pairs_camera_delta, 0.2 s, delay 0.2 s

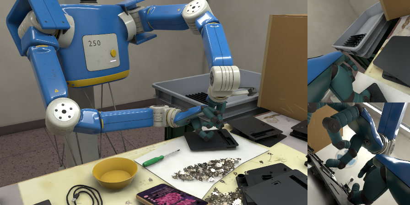R 192 90 814, 63 64 -45, 39 -75 -53, 11, tips 19 27 105, 18 62 108, 6 43 74. L 215 69 931, 8 92 39, 12 38 -92, 34, tips 15 -10 115, 15 -84 116, 6 -34 76. Base. Camera 1155, 0 -94 -33

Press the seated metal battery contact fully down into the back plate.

R: position x=+0 y=+6 z=+1 rotation rx=-0.2 ry=+0.0 rz=-0.1 grip=+6 thumb thumb_x=+0 thumb_y=-6 thumb_z=+1 index index_x=+0 index_y=+0 index_z=+0 middle middle_x=+0 middle_y=+0 middle_z=-1 | L: position x=-7 y=+4 z=+3 rotation rx=+0.1 ry=+0.0 rz=+0.0 grip=+1 thumb thumb_x=+0 thumb_y=+1 thumb_z=+0 index index_x=+0 index_y=+0 index_z=+0 middle middle_x=+0 middle_y=-1 middle_z=-1 | base forward=+0 left=+0 turn_left=+0.0
